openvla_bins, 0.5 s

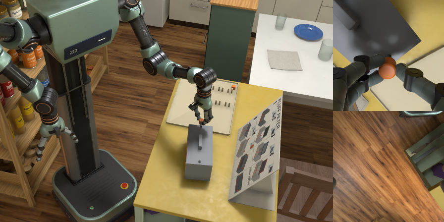R -405 134 1487, -4 71 70, 75 -45 49, 126, tips 0 -75 146, 12 74 147, -12 74 147. L 155 39 1792, -1 74 67, -64 -52 56, 11, tips 0 16 144, 12 -12 146, -12 -13 146. Base. Camera 2288, 4 -72 -70

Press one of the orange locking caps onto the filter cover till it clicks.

128 128 128 128 128 128 255 128 128 128 128 128 128 128 128 128 128 141 141 126 128 128 0 128 128 128 128 128 128 128 128 128 128 128 128
